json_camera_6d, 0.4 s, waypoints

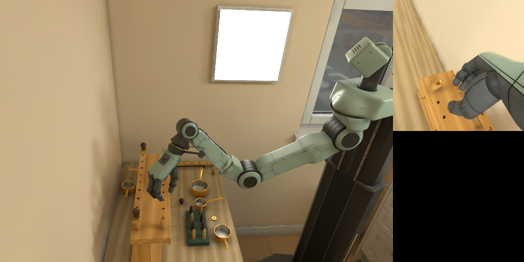R -121 235 1096, -4 85 52, -74 33 -59, 36, tips 19 28 149, 31 84 150, 8 84 150, -14 49 79. Base. Camera 1147, 5 -86 -51
{"arm": {"position": [-0.121, 0.235, 1.096], "rotation": [0.671, 0.405, -0.621, -0.741, 0.326, -0.588], "gripper": 0.036, "thumb": [0.019, 0.028, 0.149], "index": [0.031, 0.084, 0.150], "middle": [0.008, 0.084, 0.150], "ring": [-0.014, 0.049, 0.079]}, "base": [0.000, 0.000, 0.000]}

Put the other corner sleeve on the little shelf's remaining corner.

{"arm": {"position": [-0.103, 0.186, 1.218], "rotation": [0.315, 0.477, -0.820, -0.948, 0.189, -0.255], "gripper": 0.036, "thumb": [0.019, 0.028, 0.149], "index": [0.031, 0.084, 0.150], "middle": [0.008, 0.083, 0.150], "ring": [-0.014, 0.049, 0.079]}, "base": [0.000, 0.000, 0.000]}
